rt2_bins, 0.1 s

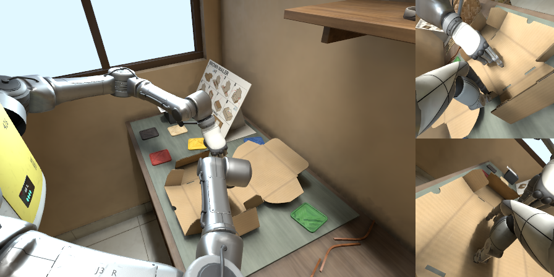R 593 -28 26, 0 0 -100, -1 100 0, 61, tips 10 -1 134, 16 105 135, 7 47 80, -11 43 72. L 661 99 82, 21 21 -96, -4 98 20, 0, tips 17 -42 133, 18 -55 134, 7 -49 68, -11 -47 60. Base. Camera 362 -557 690, 31 76 -58, 91 -42 -6

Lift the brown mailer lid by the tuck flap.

0 128 128 128 128 128 128 99 128 128 128 128 128 128 128 128 128 128 128 128 122 128 126 128 128 128 254 128 128 128 128 128 128 128 128 128 128 128 128 128 128 128
